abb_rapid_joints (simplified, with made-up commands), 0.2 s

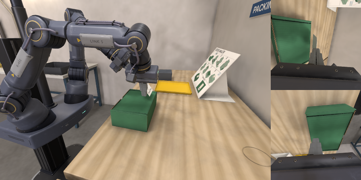R joints -31 51 -36 51 29 85 92, 596 -33 146, -1 37 -93, -100 -3 0, 0. L joints -64 24 -37 102 -50 33 153, 537 48 195, 74 2 -67, 67 1 74, 0. Torso joints 429. Base. Camera 719 -500 359, -30 87 -38, 95 32 -2
T_ROB_R: MoveAbsJ [-31.1,51.3,-35.9,50.9,29.2,84.7,92.1], v10, fine, tool0;
T_ROB_R: g_MoveTo 0.0;
T_ROB_L: MoveAbsJ [-64.3,24.0,-36.8,102.5,-49.8,32.9,153.2], v10, fine, tool0;
T_ROB_L: g_MoveTo 0.0;
Set_torso [429.4];
Set_base [0.0,0.0,0.0];

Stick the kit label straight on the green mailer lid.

T_ROB_R: g_MoveTo 0.5;
T_ROB_L: MoveAbsJ [-66.4,30.4,-36.7,101.2,-49.7,31.4,158.9], v300, fine, tool0;
